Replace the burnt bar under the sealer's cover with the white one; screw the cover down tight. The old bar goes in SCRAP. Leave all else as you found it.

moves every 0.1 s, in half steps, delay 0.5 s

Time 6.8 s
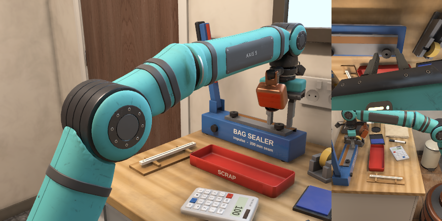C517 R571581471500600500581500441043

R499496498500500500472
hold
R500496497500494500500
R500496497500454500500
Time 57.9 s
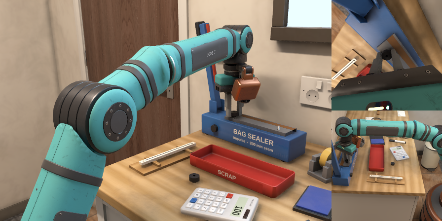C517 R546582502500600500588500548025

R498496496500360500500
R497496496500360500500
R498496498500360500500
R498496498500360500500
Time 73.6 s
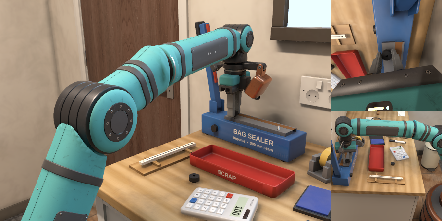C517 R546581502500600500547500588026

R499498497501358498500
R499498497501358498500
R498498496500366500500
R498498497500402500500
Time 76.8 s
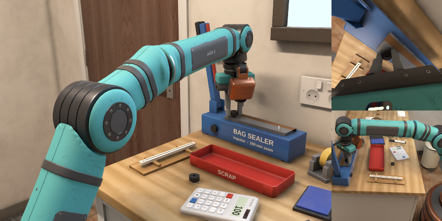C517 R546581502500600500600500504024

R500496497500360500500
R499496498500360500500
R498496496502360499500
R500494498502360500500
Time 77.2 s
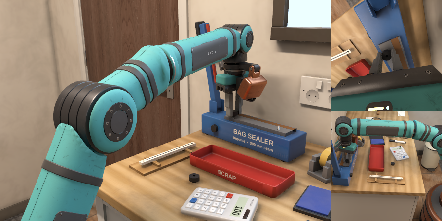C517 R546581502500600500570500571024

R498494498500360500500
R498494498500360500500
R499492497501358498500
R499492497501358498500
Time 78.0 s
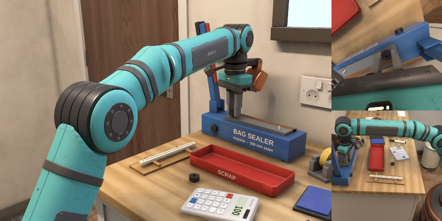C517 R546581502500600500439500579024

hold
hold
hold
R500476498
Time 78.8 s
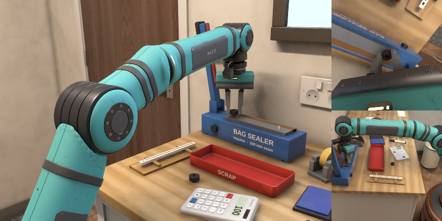C517 R546580502500600500402500519024

R411478397
R400490385
R395496380
R395498378
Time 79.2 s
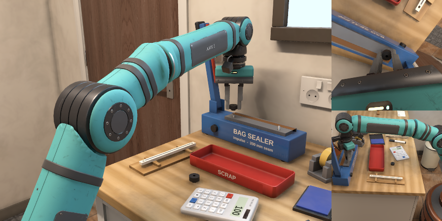C517 R543574499500600500402500519024

R395498378
R395498378
R395500378
R397512382
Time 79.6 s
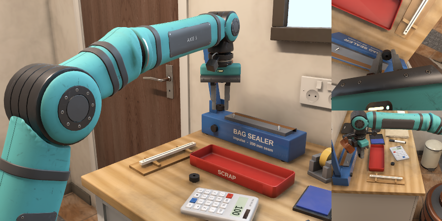C517 R526572480500600500402500519024

R403530389
R421562408
R439590430
R465610458
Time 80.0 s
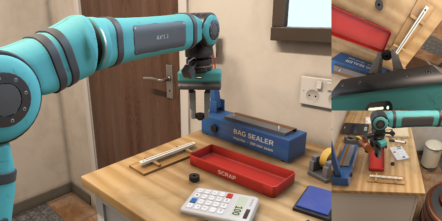C517 R510572461500600500402500519024

R482612479
R492598491
R497576494
R497556496
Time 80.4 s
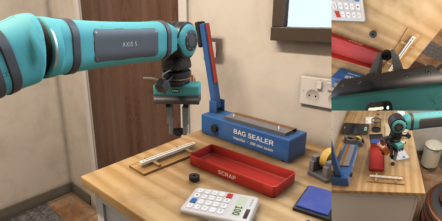C517 R499580448500600500402500519024

R499542496
R500526498
R500512498502500500518
hold
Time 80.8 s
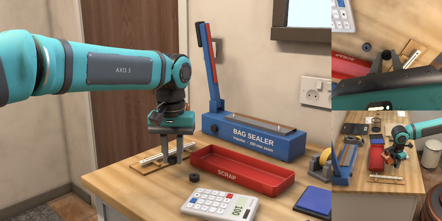C517 R496598446500600500402500519024

hold
hold
hold
hold
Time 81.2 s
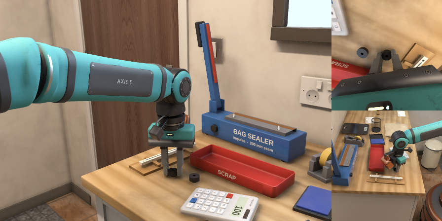C517 R497602446500600500402500519038

R500478498
R500454498
R498422498
R500396498
R509376504500496500500
R525370515500490500534
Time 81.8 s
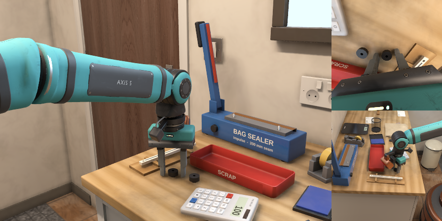C517 R497602446500600500402500519042

R554388536500478500500
R582414559500466500500
R604448576498456500500
R617472585498452500500
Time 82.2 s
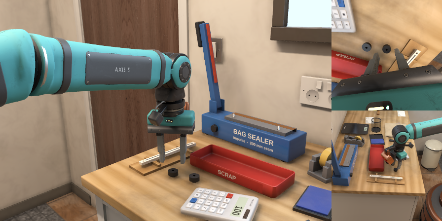C517 R497588446500600501402500519042

R623488589500450500500
R625496590500450500500
R626498589500450500500
R625498588500450498500
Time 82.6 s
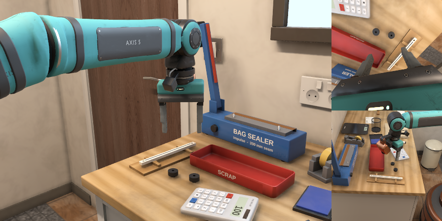C517 R510572455500600500400500500076

R625498589500450498500
R623498589501450498500
R618500583500452500500
R608500575500456500500
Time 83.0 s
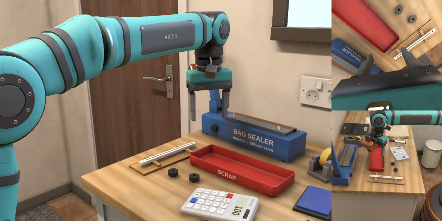C517 R527571468500600500403500477076

R590500561500464500500
R567500547501472498500
R541498529
hold
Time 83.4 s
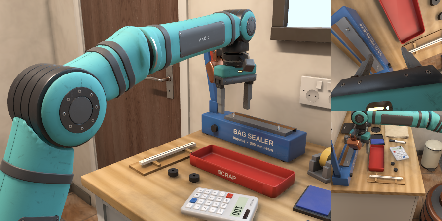C517 R548571484500600500414500449076

hold
hold
R500498497
hold
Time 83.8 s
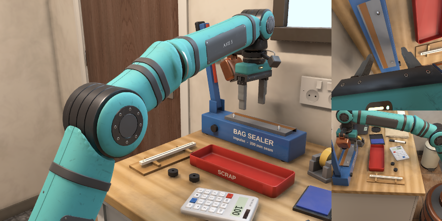C517 R559571492500600500423500437076

R500500497
R500514497
R500532497
R500550497
R498558496
R498558496500498500500
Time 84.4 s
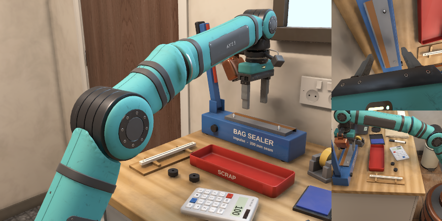C517 R559571492500600500423500436076

R498552496
R498534499
hold
R498504499
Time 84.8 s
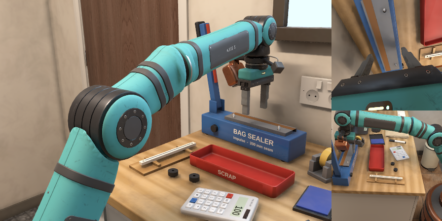C517 R559579492500600500423500436076

hold
R498498496502500501460
R500496497500500500460
R500496497500500500460
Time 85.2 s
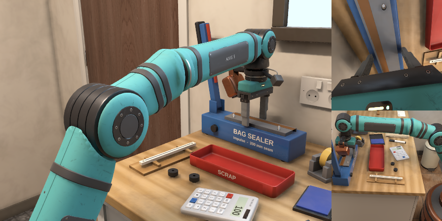C517 R559585492500600500423500436076

R500496497500500500490
R500496497500500500490
R498496496500500500490
hold
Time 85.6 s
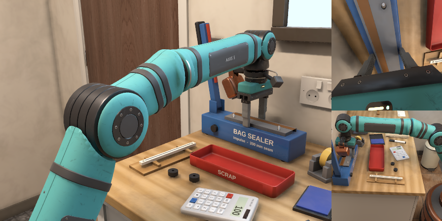C517 R559585492500600500423500436057

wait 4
R500474497
R498452496
R491428492
R479418485
R447432463
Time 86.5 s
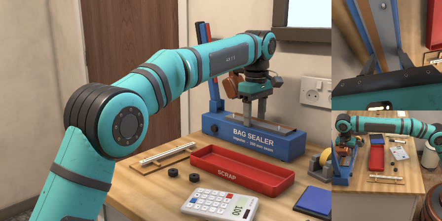C517 R559585492500600500423500436057

R415454439
R388474419
R373486409500498500500
R369492408
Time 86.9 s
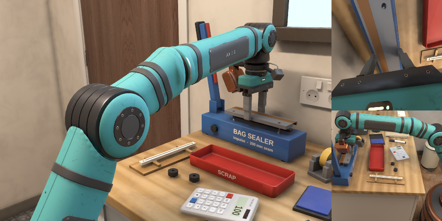C517 R559577491500600500423500436057

R369496407
R369496407500498500500
R369496407
R367496407500498500500
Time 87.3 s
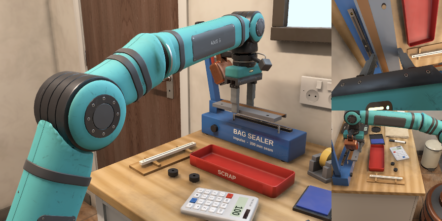C517 R541572479500600500424500435057

R367496406
R367496406499498502500
R369496407
R369496407499498502500
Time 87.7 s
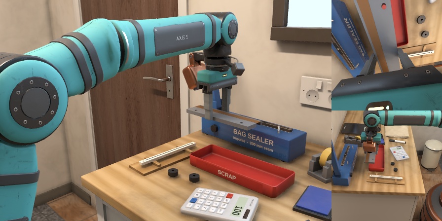C517 R523572467501600500424501435057

R371500408
R373512409500498500500
R380530415501498501500
R401562431
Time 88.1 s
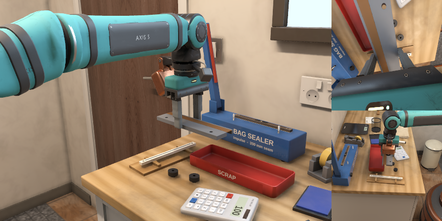C517 R500572451500600500425500434057

R428590449
R457610470
R479614484
R491596492
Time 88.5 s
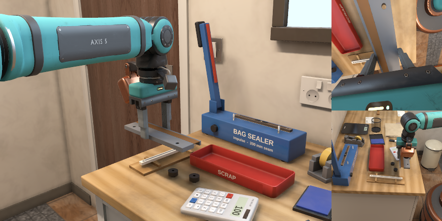C517 R482574438501600500426501433057

R496576496
R497556497
R499542499
R499526499
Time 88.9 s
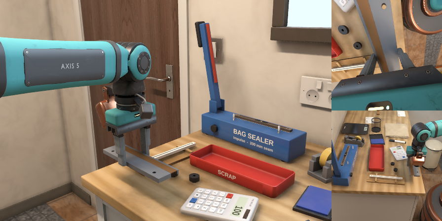C517 R473590432500600500426500433057

R499512499500500500519
hold
hold
hold
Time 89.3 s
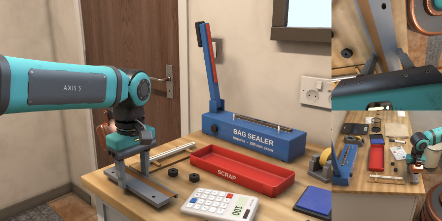C517 R473602432500600500426500433057

hold
hold
R500478497
R500454497
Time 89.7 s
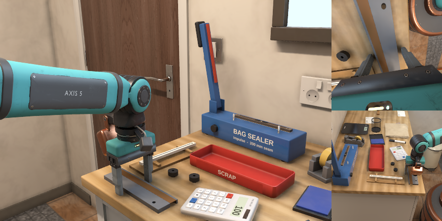C517 R473603432500600500426500433076

R500424497
R500402500
R506382503
R518374513500500500460
R544386532500500500460
R572410552499500499460
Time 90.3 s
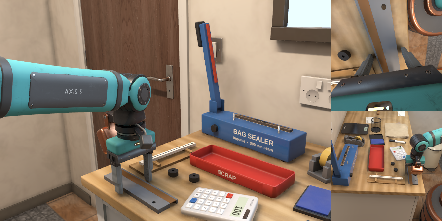C517 R473598432500600500426500433076

R597442569499502499477
R611468580
R618486585500502500500
R621496587
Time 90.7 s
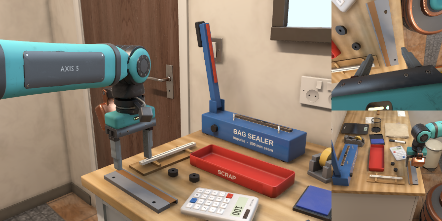C517 R474582433500600501426500433064

R621500587
R621500586501502499500
R620500585
R620500585
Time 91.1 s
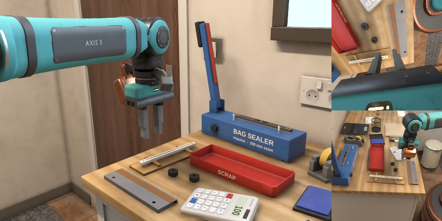C517 R489572444500600500425500433030

R620498584
R620500584500502500500
R619500586
R619500585
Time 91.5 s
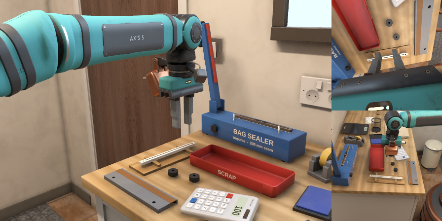C517 R508572458499600500425500434030

R620500585501502498500
R618498583
R610500578501502498500
R601500570
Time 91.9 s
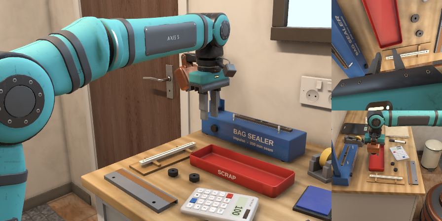C517 R527572472499600500424500434030

R581500556
R560498543
R536496525
hold
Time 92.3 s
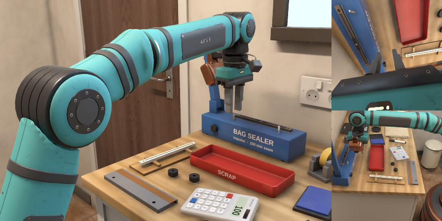C517 R546572486500600500424500435030

hold
hold
hold
hold
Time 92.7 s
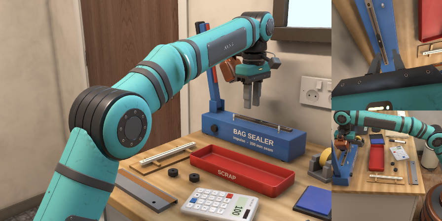C517 R560573496500600500423500436030

R500514497
R500530497
R500546497
R500552497
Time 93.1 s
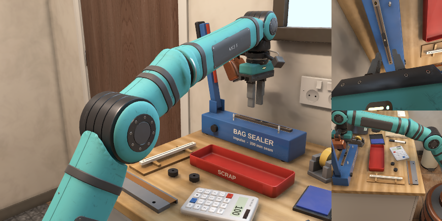C517 R561573496500600500423500436030

R497550497
R497544497
R497530497
hold
R500504497
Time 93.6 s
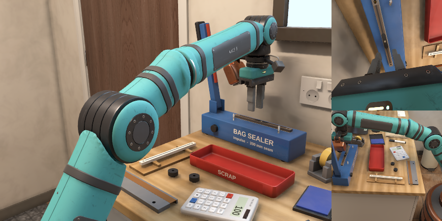C517 R561578496500600500423500436030

hold
hold
R500498497500500500478
hold
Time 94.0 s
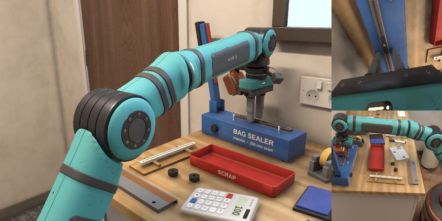C517 R561585496500600500423500436030

hold
hold
hold
R498496499500500500495
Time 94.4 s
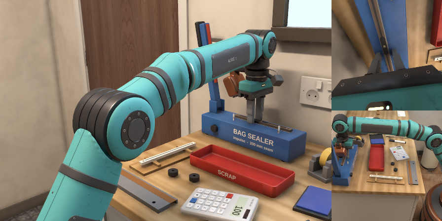C517 R561585496500600500423500436014

R498496499500500500504
hold
hold
R498496496
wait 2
R500476497
R498456496
R493432486
R483422470
R465432439500498500500
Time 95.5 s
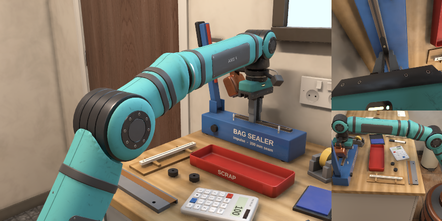C517 R561585496500600500423500436013

R448452409500496500500
R434472386
R426486374500494500500
R424494368
